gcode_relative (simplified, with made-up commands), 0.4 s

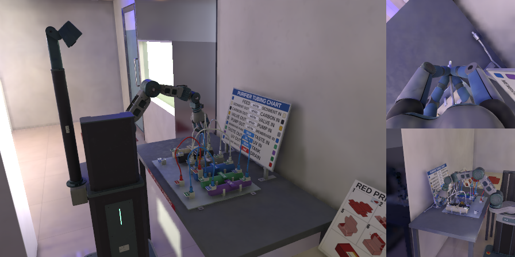R 247 -643 117, 12 -31 -94, -99 -5 -11, 8, tips 0 -13 156, 12 0 156, 0 14 157, -15 0 157. Base. Camera -1362 119 728, 87 -37 -32, -40 -92 -2

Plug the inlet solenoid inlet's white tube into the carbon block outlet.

G91 G1 X-36.6 Y55.8 Z61.9 A-9.8 B20.7 C-4.1 S0.0
